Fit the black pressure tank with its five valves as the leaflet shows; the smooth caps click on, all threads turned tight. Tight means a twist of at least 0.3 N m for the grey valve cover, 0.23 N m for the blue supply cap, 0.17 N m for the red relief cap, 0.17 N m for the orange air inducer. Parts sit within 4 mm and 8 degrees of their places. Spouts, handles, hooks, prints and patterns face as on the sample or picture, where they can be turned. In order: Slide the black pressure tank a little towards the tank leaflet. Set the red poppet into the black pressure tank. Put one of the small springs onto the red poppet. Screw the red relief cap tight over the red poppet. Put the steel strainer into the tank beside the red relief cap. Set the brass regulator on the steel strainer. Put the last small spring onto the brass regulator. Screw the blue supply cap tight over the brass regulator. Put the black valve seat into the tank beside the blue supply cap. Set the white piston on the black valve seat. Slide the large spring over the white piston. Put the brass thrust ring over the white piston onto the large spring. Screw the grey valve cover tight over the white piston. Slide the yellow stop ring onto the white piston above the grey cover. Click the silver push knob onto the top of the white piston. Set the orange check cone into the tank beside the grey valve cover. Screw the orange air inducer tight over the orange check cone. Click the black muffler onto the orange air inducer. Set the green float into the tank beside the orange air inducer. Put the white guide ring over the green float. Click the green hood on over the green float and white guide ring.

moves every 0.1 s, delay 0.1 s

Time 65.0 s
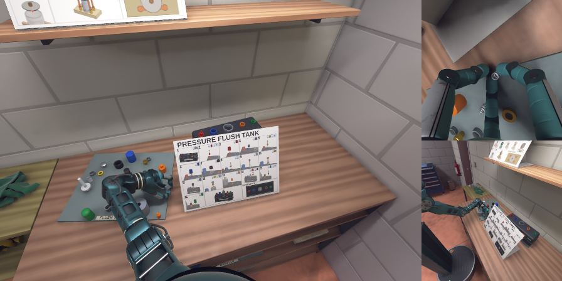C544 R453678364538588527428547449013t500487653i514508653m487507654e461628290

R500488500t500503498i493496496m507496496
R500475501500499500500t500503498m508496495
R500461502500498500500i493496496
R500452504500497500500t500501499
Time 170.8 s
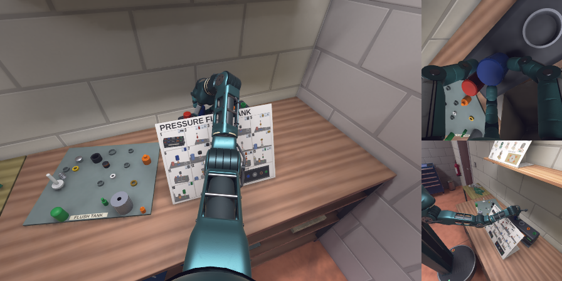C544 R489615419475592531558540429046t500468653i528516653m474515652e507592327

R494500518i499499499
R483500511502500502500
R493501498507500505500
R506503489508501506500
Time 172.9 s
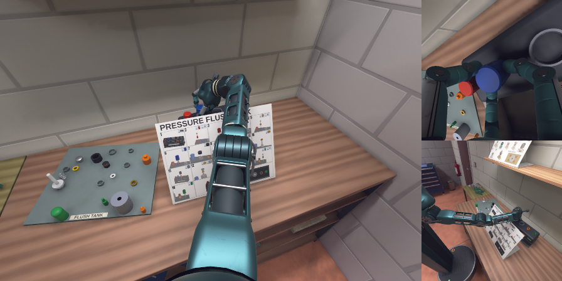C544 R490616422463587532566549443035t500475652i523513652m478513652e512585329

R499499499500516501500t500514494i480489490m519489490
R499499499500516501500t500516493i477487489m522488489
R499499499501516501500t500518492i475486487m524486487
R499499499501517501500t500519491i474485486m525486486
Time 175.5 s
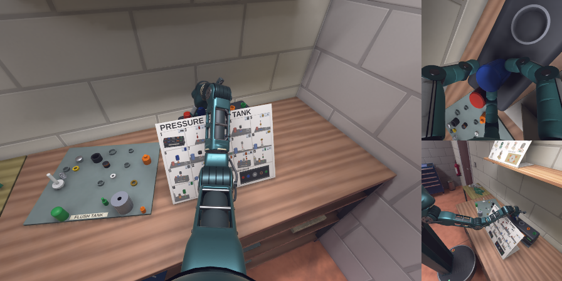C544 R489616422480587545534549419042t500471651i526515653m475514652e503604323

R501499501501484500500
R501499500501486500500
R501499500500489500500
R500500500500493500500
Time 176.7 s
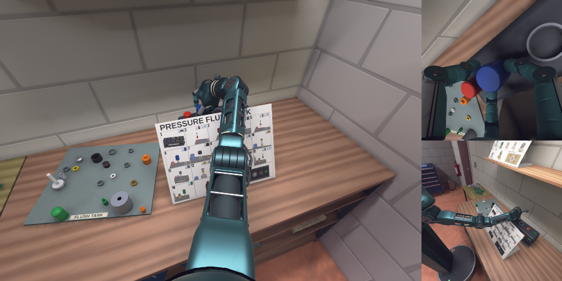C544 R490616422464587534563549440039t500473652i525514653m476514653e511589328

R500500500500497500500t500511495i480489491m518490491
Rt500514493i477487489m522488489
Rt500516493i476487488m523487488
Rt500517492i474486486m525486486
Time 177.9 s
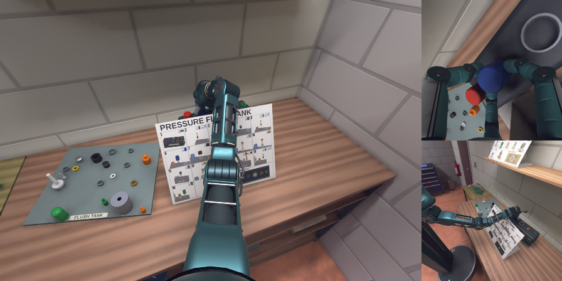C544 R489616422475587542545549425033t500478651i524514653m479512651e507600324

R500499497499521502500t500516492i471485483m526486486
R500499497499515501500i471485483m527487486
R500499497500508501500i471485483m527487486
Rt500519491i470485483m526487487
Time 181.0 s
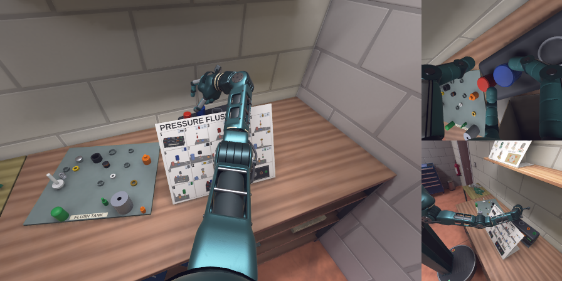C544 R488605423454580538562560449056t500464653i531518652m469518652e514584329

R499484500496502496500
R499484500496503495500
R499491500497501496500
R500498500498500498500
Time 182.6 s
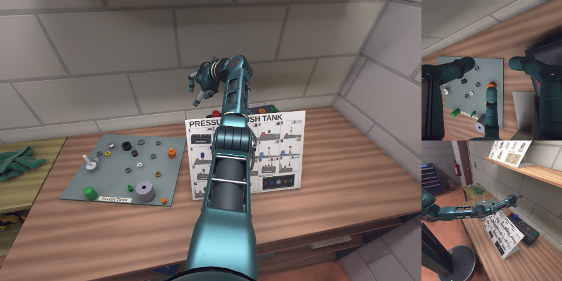C544 R488600423460585534566552445056t500464653i531518652m469518652e515577330

B500500557
B500500543
R502500500 B499500525
R503500500
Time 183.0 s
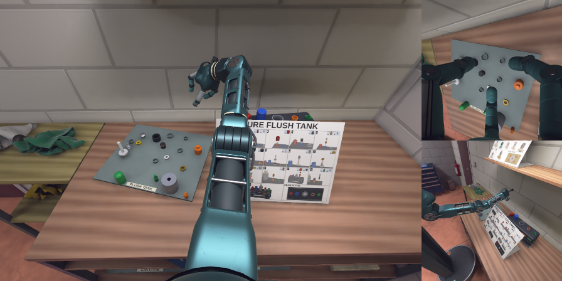C544 R487600423461585534565552445056t500464653i531518652m469518652e513577330

R504500500
hold
hold
R499500500
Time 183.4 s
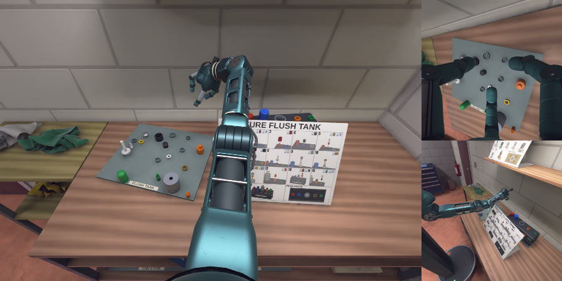C544 R488600423460585534565552445056t500464653i531518652m469518652e512577331

hold
hold
hold
hold
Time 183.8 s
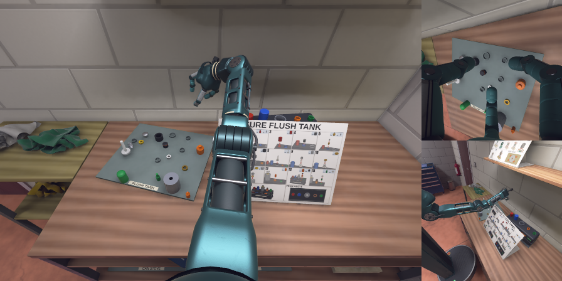C544 R488599423460585534565552445056t500464653i531518652m469518652e512577331

hold
R495494499500501500500
R490490498499503499500
R478497497499505499500
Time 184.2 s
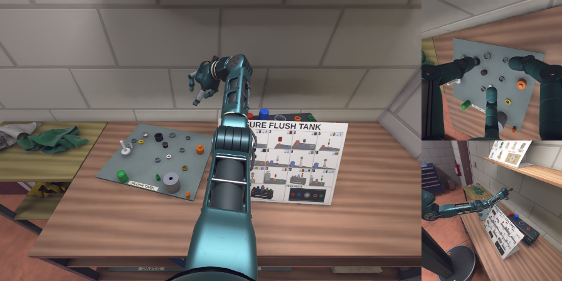C544 R487598423461585534565552444056t500464653i531518652m469518652e512577331

R467509496500507500500
R459521495500508500500
R456527495500509500500
R457531495500509500500
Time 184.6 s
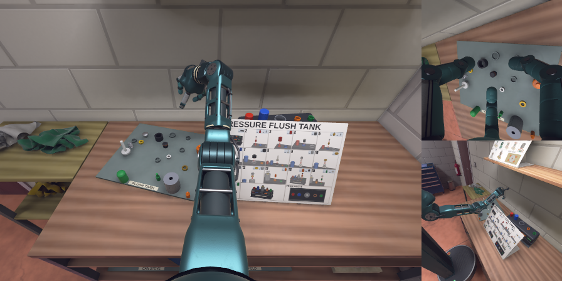C544 R473603421465586537559551437056t500464653i531518652m469518652e503588329

R459534495500509500500
R462536495500509500500
R463538496500509500500
R465539496500509500500
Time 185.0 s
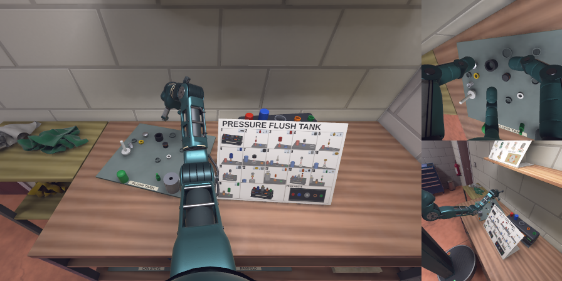C544 R456618419470586541550551430056t500464653i531518652m469518652e491601324

R466540496501509500500
R469541496501508500500
R473541497500507500500
R481535498500505500500
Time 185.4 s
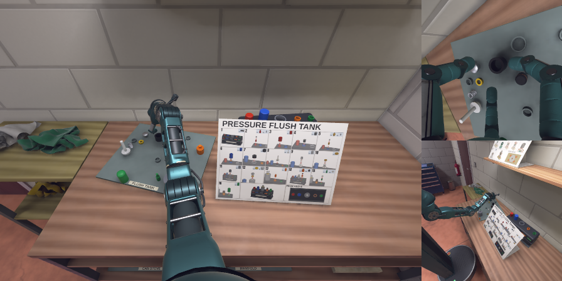C544 R443635418475586545541551425056t500464653i531518652m469518652e481610317

R489526499500504500500
R496514500
hold
hold
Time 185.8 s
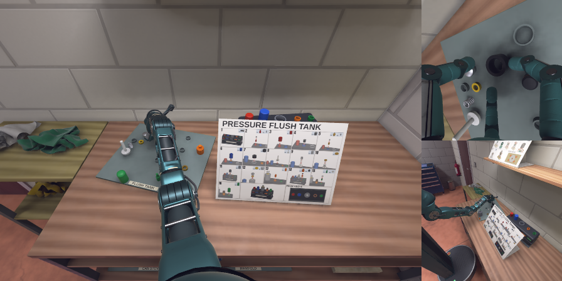C544 R439644418478586546537551422056t500464653i531518652m469518652e477611315

hold
R497505507
R495510514
R494512514
R496512510
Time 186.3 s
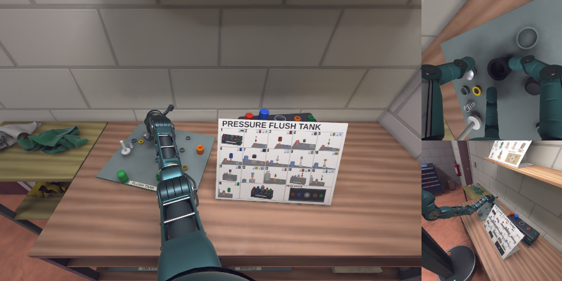C544 R437646421478586546537551423056t500464653i531518652m469518652e477607318

R498507504500500500500
R500502501
R500500500
hold
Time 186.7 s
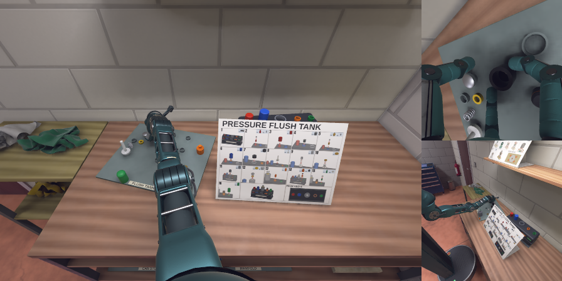C544 R436649423478586546537551422056t500464653i531518652m469518652e476601321

hold
Rt500503500i498499500m502499500
Rt500509500i493496500m507496500
Rt500512500i490494500m510494500
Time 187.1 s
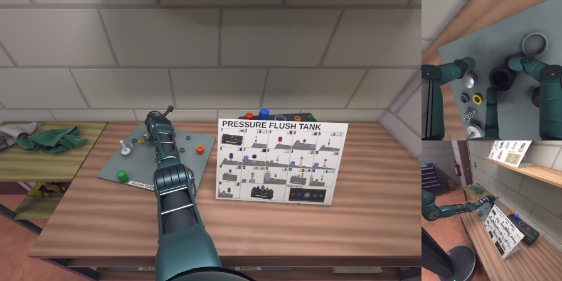C544 R436649423478586546537551422053t500465653i531518652m470517652e476601321

Rt500502500i498499500m502499500
Rt500503498i495497498m506497498
Rt500503498i494497497m506496497
Rt500505498i492496497m508495497
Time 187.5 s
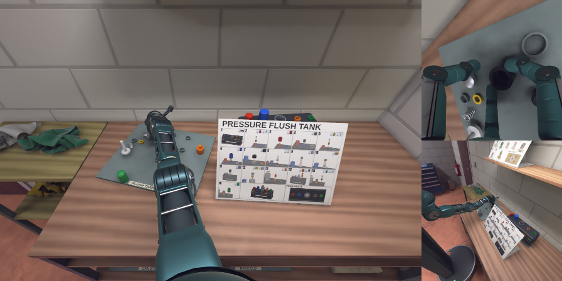C544 R436649423478586546537551422041t500473652i526515652m475515652e475601321

R501498500i493496498
R505489499m507496498
R511479497t500501500
R523471493500501500500
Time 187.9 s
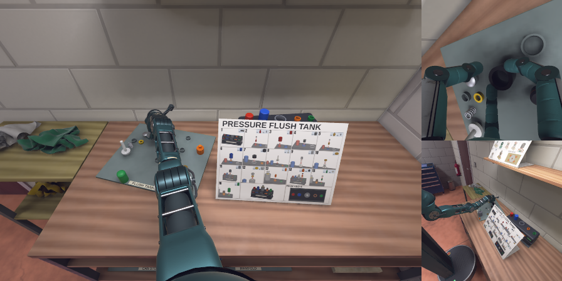C544 R439645423478586546537551422037t500477650i525515652m475514652e477604319

R535467490500502500500
R543467488499503500500
R544468488499504500500
R545470488500504500500
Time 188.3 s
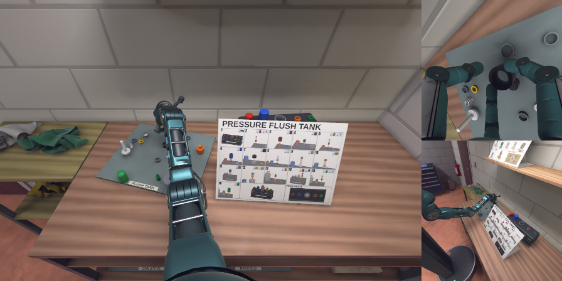C544 R455631418479586547534551421037t500477650i525515652m475514652e485612316

R547472489500504500500
R548473490499504499500
R548473490499504499500
R549474491500504500500
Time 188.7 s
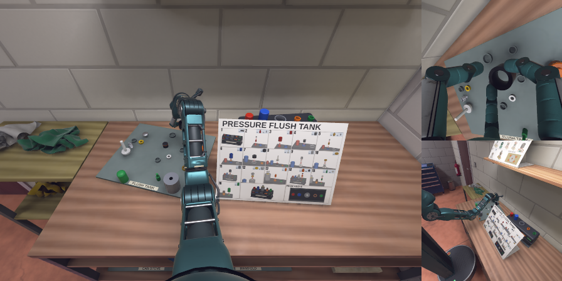C544 R472621414482586547530551419037t500477650i525515652m475514652e491615316

R550476492500505500500
R550477493500505500500
R551478493499506500500
R552481494499506500500
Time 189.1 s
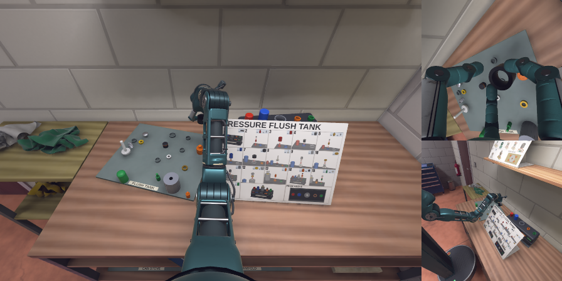C544 R496610410486586549523551417037t500477650i525515652m475514652e504613317

R552482496500506500500
R553484497500506500500
R553485498500506500500
R554487499500506500500
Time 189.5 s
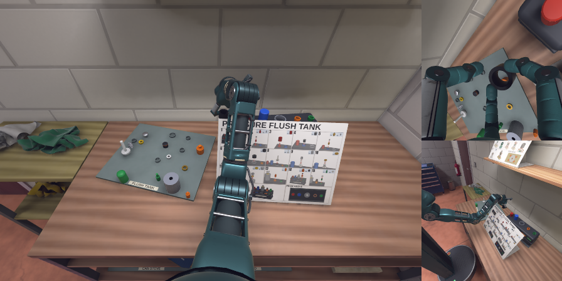C544 R515604408490586550516551415037t500477650i525515652m475514652e513610318

R554489501500506500500
R554491502500506499500
R555492503500506499500
R555495503500506500500
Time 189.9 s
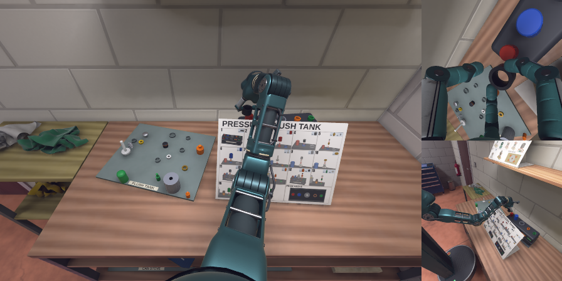C544 R541599409495586550508551414037t500477650i525515652m475514652e527602318

R555497504500505500500
R555501506500505500500
R553506507500505500500
R547516506500504500500
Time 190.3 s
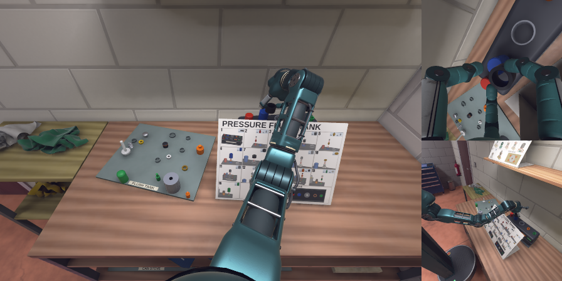C544 R562599410497587550503550414037t500477650i525515652m475514652e536595318

R538525505501503499500
R524529503501502499500
R511527502
R503516501
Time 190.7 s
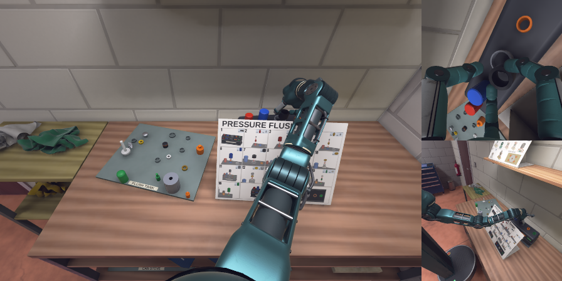C544 R576609412499586550500550414037t500477650i525515652m475514652e542591316

hold
R499500500
hold
hold
hold
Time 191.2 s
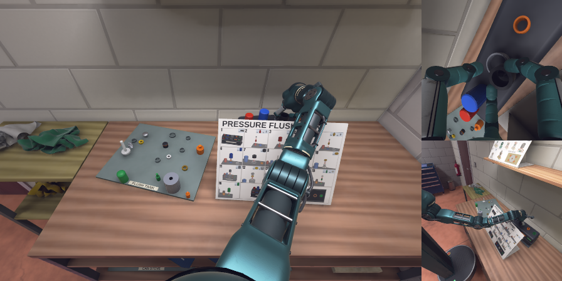C544 R576612412500586551500551414037t500477650i525515652m475514652e542592315

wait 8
R499502509
R498504516
R498507515
R499510508
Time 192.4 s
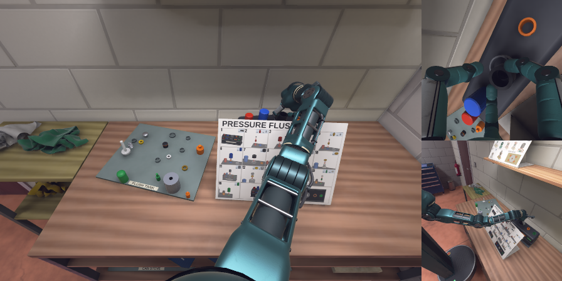C544 R576613416500586551500551414037t500477650i525515652m475514652e542588317

R500512503
R500512501
R500508500
hold
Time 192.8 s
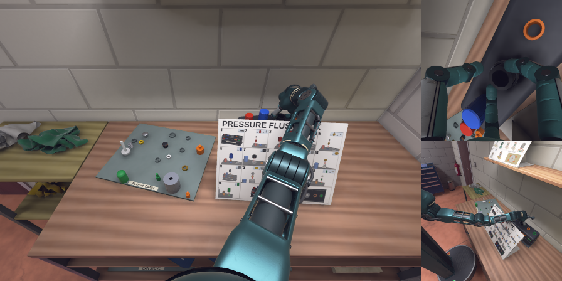C544 R576617418500586551500551414037t500477650i525515652m475514652e542587318

R500502500499500500500
hold
hold
hold
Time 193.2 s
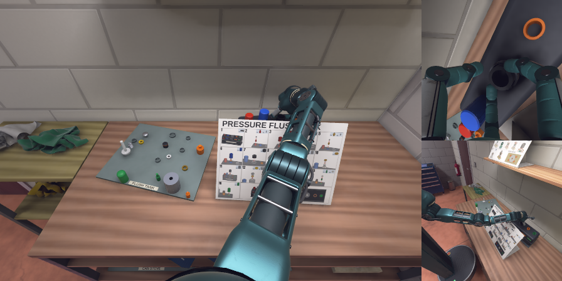C544 R576618418500586550500550414037t500477650i525515652m476514652e542586318

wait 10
Rt500498500i495497498m505497498
R500502500500501500500t500493501i500500499m500500499
Rt500488502i504503500m495503500
Rt500489502i506503501m493504501
Ri506504501m493504501
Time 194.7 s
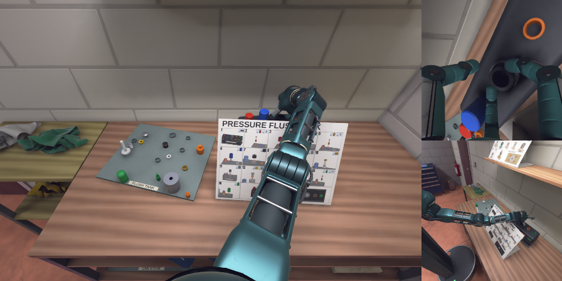C544 R576618418500586550499550414048t500467652i526515651m472516652e541587318

R500501500500501500500i507504502
Ri508504502m499501500
R500500500i507504502
R500491499i507504502
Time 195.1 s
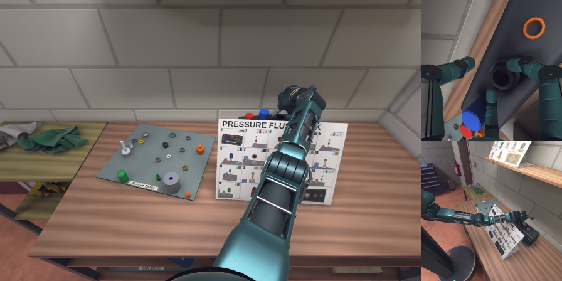C544 R576618418501586550498550414056t500464653i531518652m468518653e541587318

R497476499i501500500
R487465498500499500500i498499499
R474462496500497500500i497498499
R461468494500496500500
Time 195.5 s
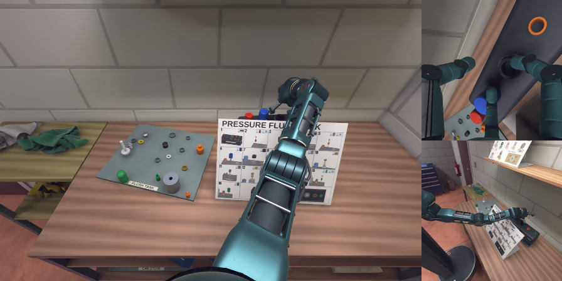C544 R572607417500586550499550414057t500464653i533519653m468518653e540587318

R452477493500495500500
R448486493499493500500
R446490493499492500500
R445494492500492500500
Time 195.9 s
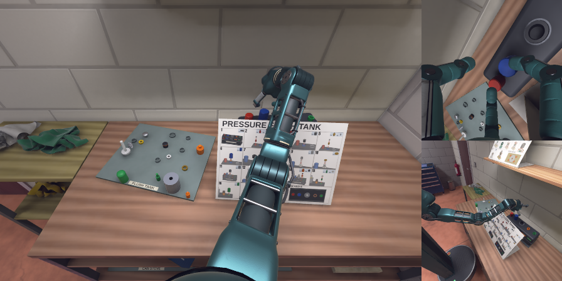C544 R552598414496586550507550414056t500464653i532518652m468518653e533593320

R445496492500493500500
R445498492500492501500
R445499492499492501500
R445501492499491500500
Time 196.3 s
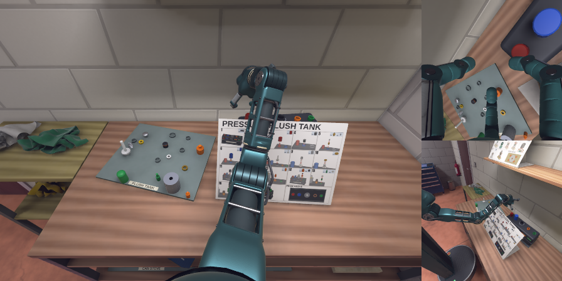C544 R526597411490586549517550415056t500464653i532518652m468518653e521601321

R445501492500491500500
R445503492500491501500
R446504492500491501500
R446506493500491500500
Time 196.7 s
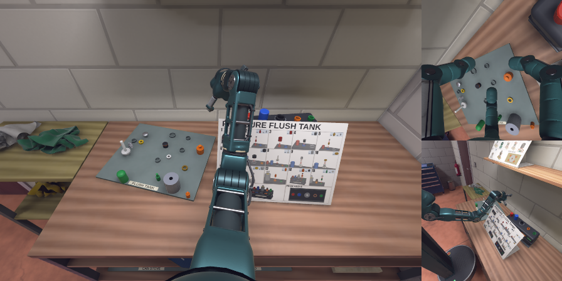C544 R505598408484586548526550418056t500464653i532518652m468518653e513604321

R446507493500491500500
R446509492500491500500
R446510492499491500500
R446511492500491500500
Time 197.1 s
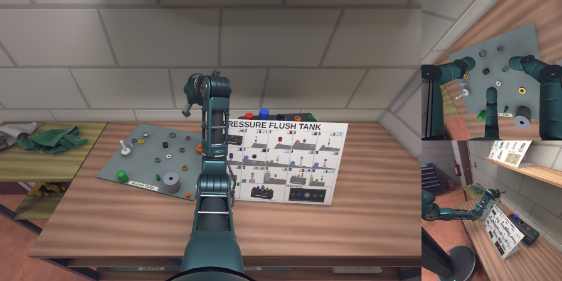C544 R482601405479586546537550422056t500464653i532518652m468518653e501608320

R447512492500491501500
R448514493500492501500
R448515493500492500500
R447516492500491500500
